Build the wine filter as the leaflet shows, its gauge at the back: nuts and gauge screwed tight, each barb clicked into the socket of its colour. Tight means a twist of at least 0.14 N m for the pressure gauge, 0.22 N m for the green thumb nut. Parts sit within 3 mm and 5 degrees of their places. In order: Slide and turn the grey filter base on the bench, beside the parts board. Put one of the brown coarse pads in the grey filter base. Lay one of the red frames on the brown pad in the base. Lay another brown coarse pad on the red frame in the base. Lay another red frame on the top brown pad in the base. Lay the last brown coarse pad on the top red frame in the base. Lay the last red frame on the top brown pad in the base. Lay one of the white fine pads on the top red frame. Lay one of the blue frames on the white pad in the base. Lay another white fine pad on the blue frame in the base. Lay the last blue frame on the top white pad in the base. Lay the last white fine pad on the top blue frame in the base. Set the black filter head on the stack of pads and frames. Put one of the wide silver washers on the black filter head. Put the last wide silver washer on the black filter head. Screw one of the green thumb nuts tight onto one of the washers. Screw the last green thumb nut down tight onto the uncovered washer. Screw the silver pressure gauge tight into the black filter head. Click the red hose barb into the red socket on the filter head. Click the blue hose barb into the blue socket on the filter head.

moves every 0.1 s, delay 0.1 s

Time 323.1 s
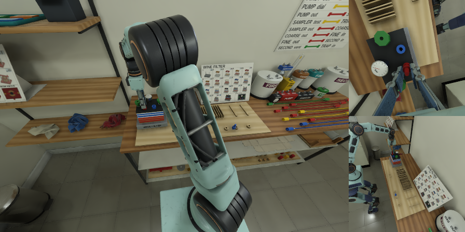C546 R457604380501600500511500401020e497512305

R501498500500500500515
R501498500500500500513
R500499500
hold
hold
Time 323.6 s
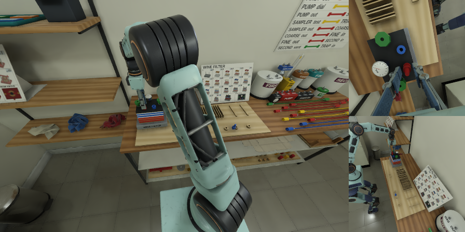C546 R457603380501600500511500401033e497512305

hold
R500495500
R500489500
R503480500
R509475499
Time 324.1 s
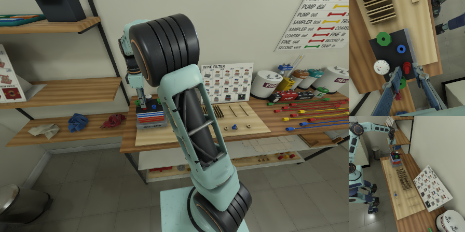C546 R457598380501600500511500401033e498511304

R523478498
R537487497
R550498497
R557506496
R560510495500500499500
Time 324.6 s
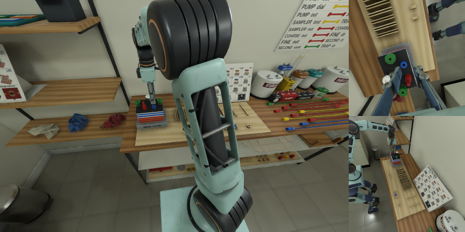C546 R479594378500600500511500401033e508504298

R559510495
R560511496
R560511496
R559511496
R559511495
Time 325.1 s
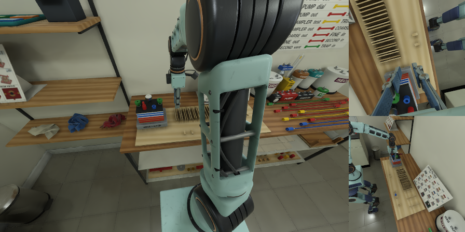C546 R511600376501600500511500401033e519500293

R560513495
R559514496
R559514496
R558515496
R558516495
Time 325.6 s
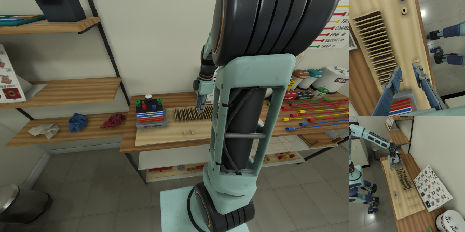C546 R544607373501600500511499401033e526500296

R558517496
R557518496
R557519496
R558519495
R557519496
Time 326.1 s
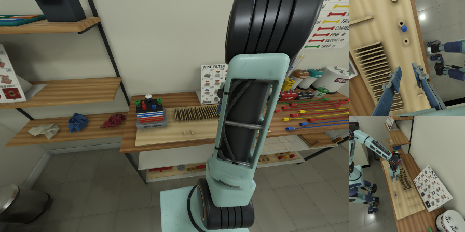C546 R575617371501600499511499401033e535505306

R554520496
R550519496
R537515497
R524510498
R510504500
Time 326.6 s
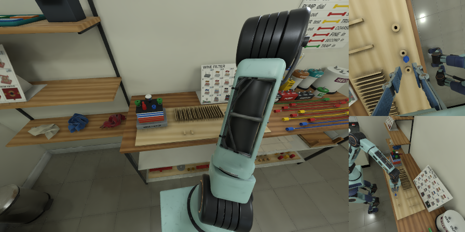C546 R598626369501600499511499401033e546511314

hold
R500500500500499500500
R500500500
R500500500500500500500
hold
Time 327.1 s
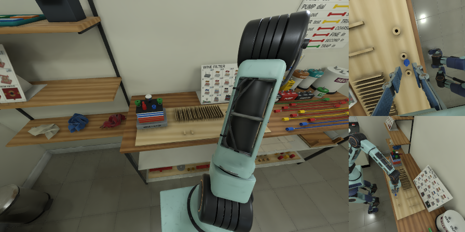C546 R599626369501600499512499401033e546512315

R500505500
R500511500
R500518500
R501522500
R502525500
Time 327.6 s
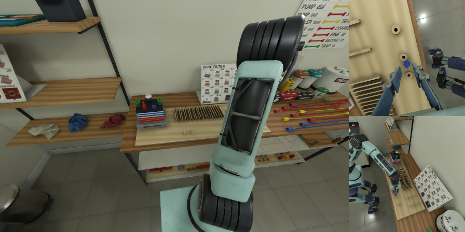C546 R599633369501600499512499401033e548514318

R501523500
R500516500
R500509500
R500504500
hold
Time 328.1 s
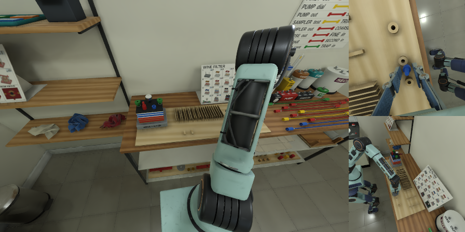C546 R599641369501600499512499401033e549517321

R500500500
R500500500500500500467
hold
hold
hold
hold
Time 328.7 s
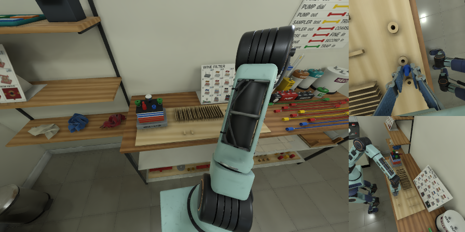C546 R599641369501600499512499401021e549517321

hold
hold
hold
R499495500
R496489501
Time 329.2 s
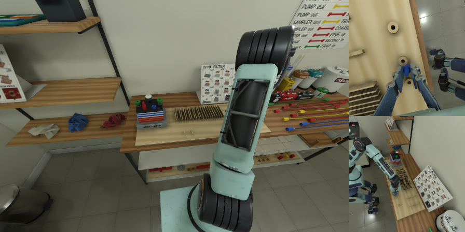C546 R599641369501600499512499401020e549517321

R487482501
R476476503
R462474504
R454475505
R450476505
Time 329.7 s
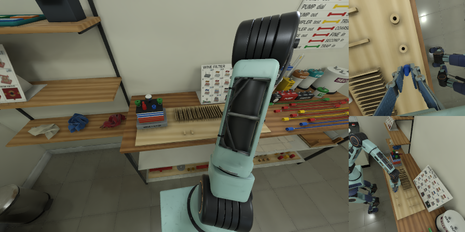C546 R586630371501600500512500401020e539509313

R448476505
R448478505
R448479505
R448479505
R447479505
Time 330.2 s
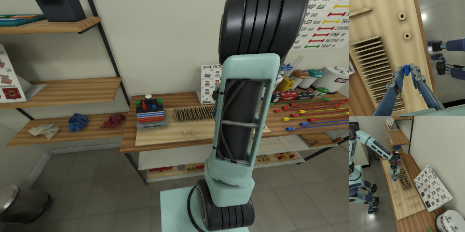C546 R558617373501600500512500401020e528503302

R447481506
R446482506
R447483506
R447483506
R446484505
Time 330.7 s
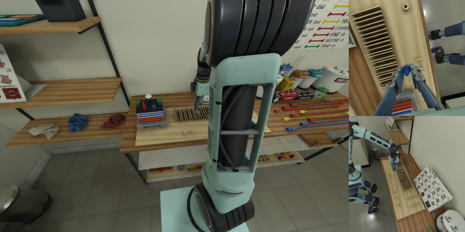C546 R529607376501600500512499401020e521501296

R445485506
R446486506
R445486506
R444486505
R446487505
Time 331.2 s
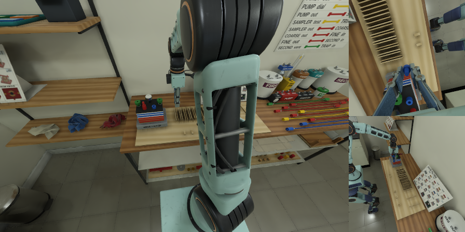C546 R499598379501600500512499401020e513503298

R449490505
R454494505
R465498504e482508505
R478500503e488505503
R490500501
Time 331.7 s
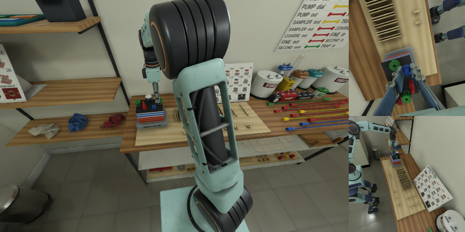C546 R475595382501600500512500401020e504507301

hold
hold
hold
R497504500
R494508500
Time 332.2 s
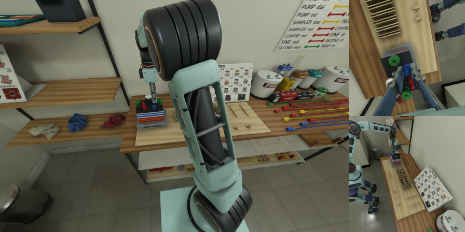C546 R474595382501600500512500401020e503507302

R493509500
R494508500
R497506499
R499505499
R500506500
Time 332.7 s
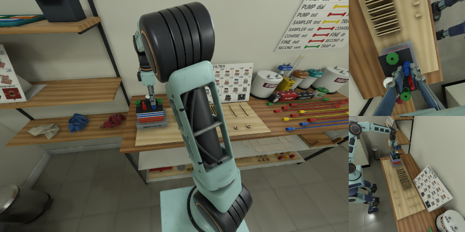C546 R471599382501600500512500401020e502508302

R500508500
R500507500
R500505500
R500503500
hold
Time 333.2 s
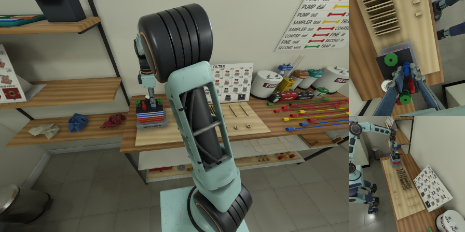C546 R471602382501600500512500401020e501509303

hold
R500501500
R500503500
R500505500
R500506500
R500506500
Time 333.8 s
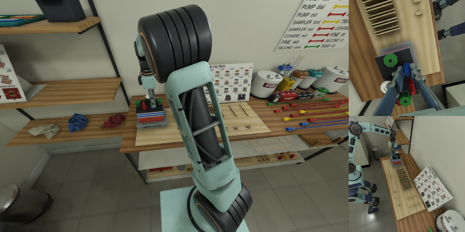C546 R471604382501600500512500401020e501509303

R501506500
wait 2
R501505500
R500503500
R500501500
R501499500
hold
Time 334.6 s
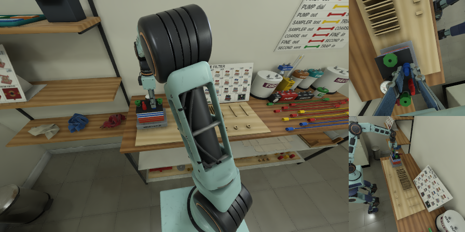C546 R471604382501600500512500401020e501509303

hold
R501498500499500500514
R500498500499500500513
hold
R500500500
hold
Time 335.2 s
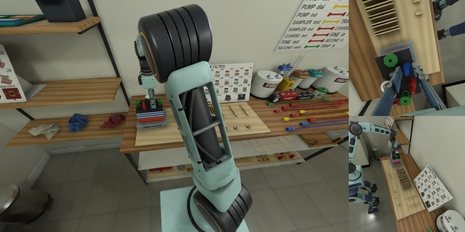C546 R471603382501600500512500401033e501509303

hold
hold
hold
R500495500
R500488500
R500477499
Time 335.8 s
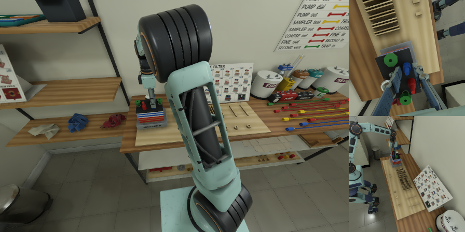C546 R471601382501600500512499401033e502509303

R500470496500500500537
R501466489
R502465483
R503466479500500499500
R503468478
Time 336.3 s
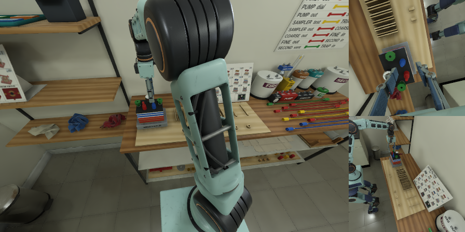C546 R472583375501600500512500401069e506503295

R501475482
R501484488
R500493495
R500498498
hold
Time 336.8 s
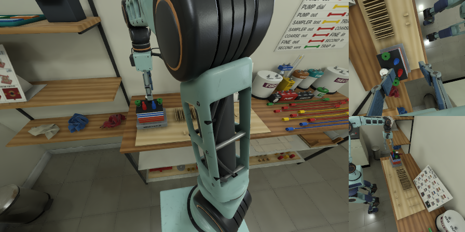C546 R472575369501600500511500401070e509501290

hold
hold
hold
hold
hold
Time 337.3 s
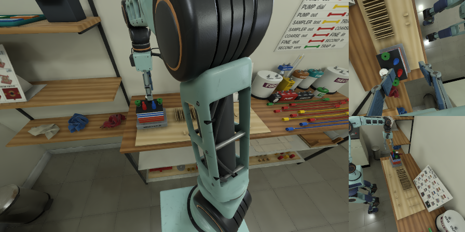C546 R472575369501600500511500401070e509501290

hold
hold
hold
hold
hold
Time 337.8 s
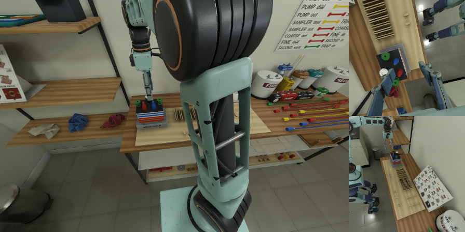C546 R472575369501600500511500401070e509501290

done
